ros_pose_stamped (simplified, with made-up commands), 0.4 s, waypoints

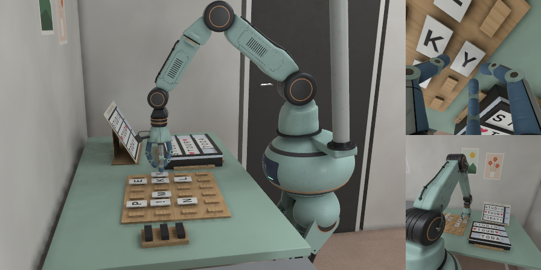R 471 -75 52, 1 1 -100, -1 -100 -1, 42, tips 0 -48 147, 17 10 147, -16 10 146. Base. Camera 612 1329 541, -20 -94 -26, -98 21 0
pose: {position: {x: 0.4715, y: -0.0748, z: 0.0516}, orientation: {x: -1.000, y: 0.005, z: -0.003, w: 0.003}}
gripper: {position: 0.0416}
thumb: {thumb_x: 0.0000, thumb_y: -0.0483, thumb_z: 0.1466}
index: {index_x: 0.0166, index_y: 0.0097, index_z: 0.1467}
middle: {middle_x: -0.0162, middle_y: 0.0098, middle_z: 0.1461}
base: {forward: 0.0000, left: 0.0000, turn_left: 0.000}

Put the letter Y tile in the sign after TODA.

pose: {position: {x: 0.4725, y: -0.0781, z: 0.0459}, orientation: {x: -0.999, y: 0.036, z: -0.003, w: 0.003}}
gripper: {position: 0.0412}
thumb: {thumb_x: 0.0000, thumb_y: -0.0485, thumb_z: 0.1466}
index: {index_x: 0.0162, index_y: 0.0097, index_z: 0.1462}
middle: {middle_x: -0.0163, middle_y: 0.0099, middle_z: 0.1462}
base: {forward: -0.0001, left: 0.0001, turn_left: 0.000}
